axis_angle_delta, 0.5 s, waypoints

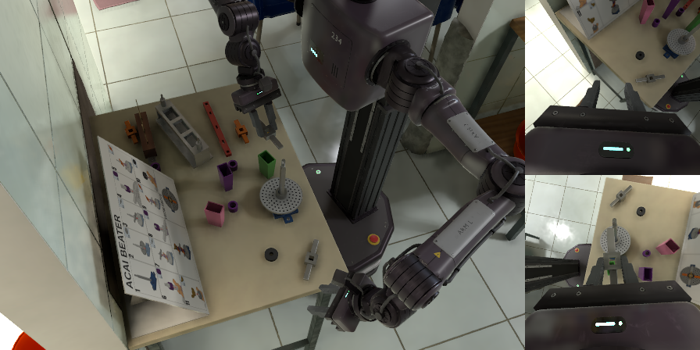R 325 30 227, -2 50 -87, 100 4 0, 30. L 458 461 185, 30 -57 -77, -89 -46 0, 44. Base. Camera 775 733 1240, -30 -48 -83, -85 52 0

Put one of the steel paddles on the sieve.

right position: -2.2 4.6 1.2; rotation: 0.02 0.01 -1.00 15.8; gripper: 0.0
left position: 0.0 0.1 -0.1; rotation: -0.73 0.65 -0.19 0.1
base: 0.0 0.0 0.0
